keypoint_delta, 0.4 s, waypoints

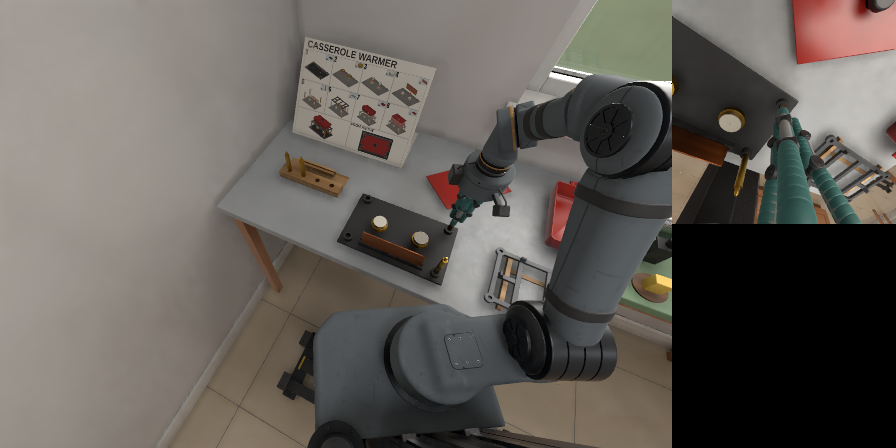R 322 638 418, 0 100 1, 61 0 79, 12. Base. Head -4 58. Camera 1518, 0 85 53, 100 0 0

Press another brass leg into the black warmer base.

R500510500507501509492501489 E500500
